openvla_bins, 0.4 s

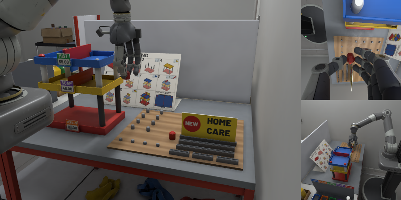R -89 -109 974, 4 91 40, 33 -39 86, 21, tips 0 -24 176, 30 17 178, 0 21 179, -30 17 178. Base. Camera 491, -1 -94 -33

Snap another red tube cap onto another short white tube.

84 69 124 128 128 128 11 128 127 129 128 128 128 128 128 128 128 129 128 128 128 128
